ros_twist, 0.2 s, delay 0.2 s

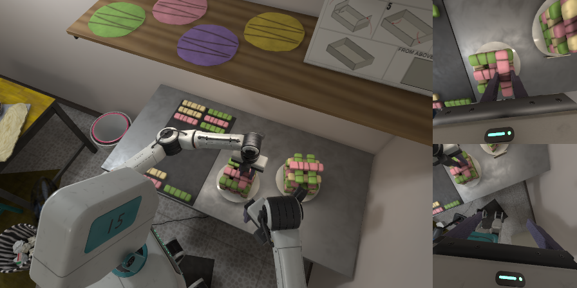R 384 -179 412, 0 0 -100, 0 -100 0, 128. L 561 78 137, 0 0 -100, 49 -87 0, 32. Base. Camera 212 -228 1175, 28 42 -86, 80 -60 -3

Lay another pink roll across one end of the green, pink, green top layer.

right_twist: {linear: {x: 0.000, y: 0.000, z: 0.000}, angular: {x: 0.00, y: 0.00, z: 0.00}}
right_gripper: {position: 0.128}
left_twist: {linear: {x: -0.004, y: -0.002, z: -0.027}, angular: {x: 0.00, y: 0.00, z: 0.00}}
left_gripper: {position: 0.031}
cmd_vel: {linear: {x: 0.000, y: 0.000}, angular: {z: 0.00}}
